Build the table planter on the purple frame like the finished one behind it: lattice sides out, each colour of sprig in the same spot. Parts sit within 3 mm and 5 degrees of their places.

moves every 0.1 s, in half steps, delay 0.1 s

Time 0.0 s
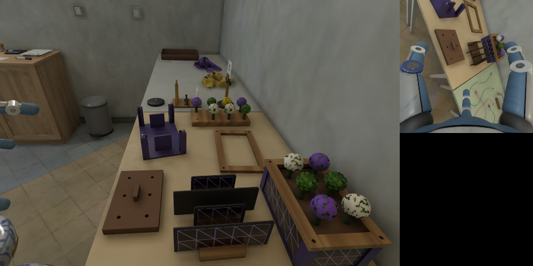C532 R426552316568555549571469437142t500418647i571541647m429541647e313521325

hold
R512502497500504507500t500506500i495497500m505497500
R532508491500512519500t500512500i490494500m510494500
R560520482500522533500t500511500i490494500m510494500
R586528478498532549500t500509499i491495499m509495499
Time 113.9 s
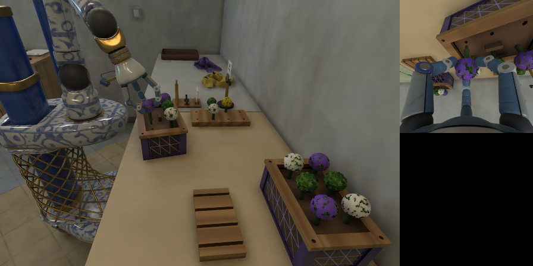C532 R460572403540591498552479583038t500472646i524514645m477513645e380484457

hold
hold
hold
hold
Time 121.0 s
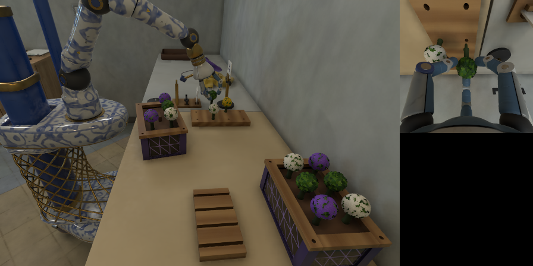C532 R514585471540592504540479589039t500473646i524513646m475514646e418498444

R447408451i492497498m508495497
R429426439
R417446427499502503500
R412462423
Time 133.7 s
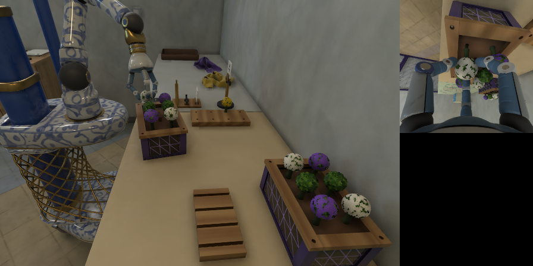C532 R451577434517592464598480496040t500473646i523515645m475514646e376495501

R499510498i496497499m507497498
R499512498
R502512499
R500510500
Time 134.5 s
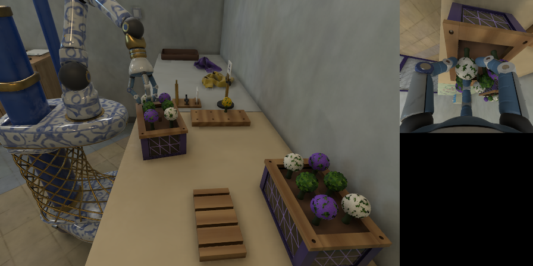C532 R451580434517592464598480496039t500473646i523514646m476515646e377494500

Rt500503499m504497498
Rt500501500i498499500m502499500
Rt500499500i501500500m500501500
R501498502i502501500m499501500
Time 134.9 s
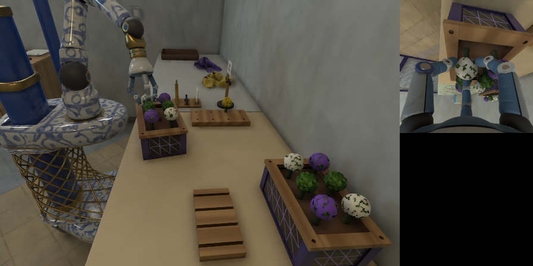C532 R451580434517592464598480496039t500473646i523514645m475515646e377494500

Rt500498500i502501500m499501500
R499494503t500498500i502501500m498501500
R498486504t500495500i504502500m496502500
R493472512t500491500i508505501m492504500
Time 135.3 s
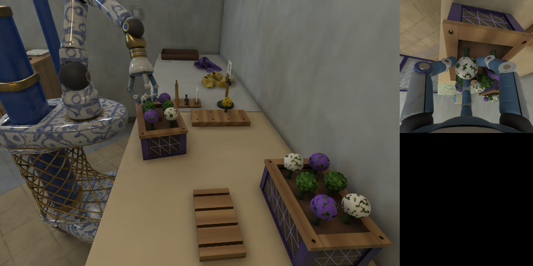C532 R451580434517592464598480496044t500470646i525515645m474516646e377494500

R489456517t500491500i508504501
R481432519e468518528
R472410516e462520529
R464404507i502501500e464516521
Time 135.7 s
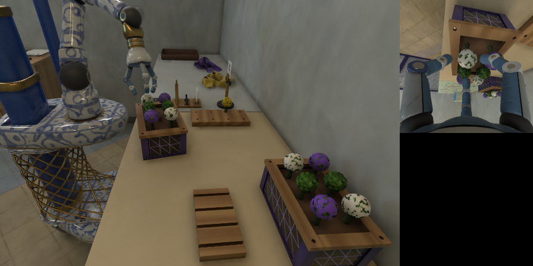C532 R449570437517592464598480496061t500461646i533519646m467519646e371497505

R460410497e470512512
R466430496499502503500
R477454498
R489474498
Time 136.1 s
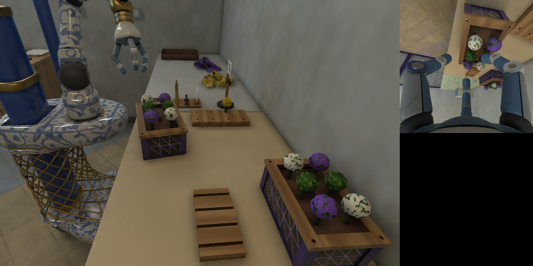C532 R441551438517592464598480496063t500460646i534520646m466520646e364500508

hold
R500498500
hold
hold
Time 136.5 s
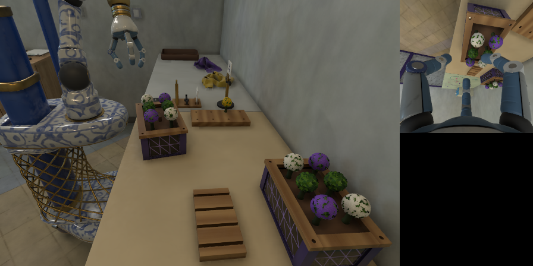C532 R440548438516592464598481496063t500460646i535520646m466520646e363500508

hold
hold
hold
hold
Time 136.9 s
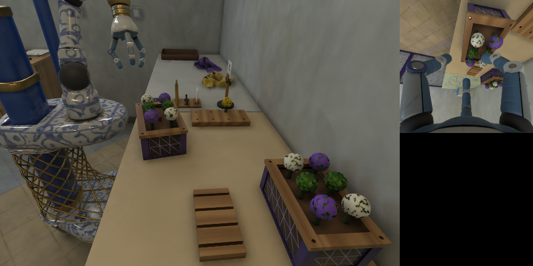C532 R440548438516592464598481495063t500460646i535520646m466520646e363500508

hold
hold
hold
hold
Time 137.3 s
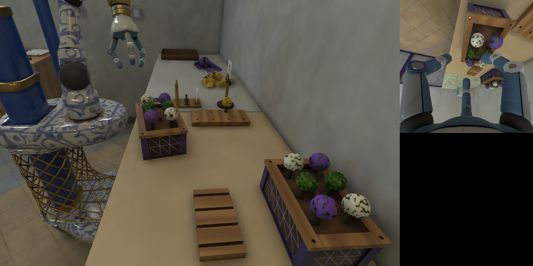C532 R440548438516592464598481495063t500460646i535520646m466520646e364500508

done
